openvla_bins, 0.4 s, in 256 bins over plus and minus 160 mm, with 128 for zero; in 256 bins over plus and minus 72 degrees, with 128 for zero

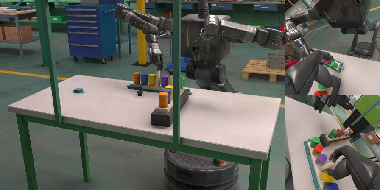R 89 -154 1895, 3 94 35, 24 33 -91, 25, tips 15 27 124, 24 67 126, 7 67 125, -10 41 62, -22 40 56. L 302 -180 1752, 2 94 33, 41 30 -86, 60, tips 15 -9 125, 24 -84 125, 6 -84 125, -10 -40 66, -22 -39 59. Base. Camera 632, -3 -94 -34

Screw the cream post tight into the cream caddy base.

127 128 127 126 76 109 67 128 128 128 128 128 128 128 128 128 128 128 130 129 128 129 128 128 128 128 128 128 161 128 128 128 128 128 128 128 128 128 128 128 128 128 128 128 128 128 128
